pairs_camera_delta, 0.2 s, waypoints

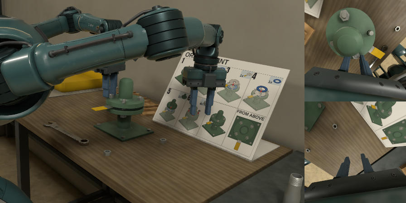R 137 25 912, -7 96 28, 97 0 23, 34. L -144 -30 1083, -7 96 27, -48 20 -85, 27. Base. Camera 412, 8 -96 -28

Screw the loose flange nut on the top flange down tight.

R: position x=+0 y=+0 z=+0 | L: position x=+0 y=+1 z=-3 rotation rx=+2.2 ry=-28.3 rz=-8.2 | base forward=+0 left=+0 turn_left=+0.0
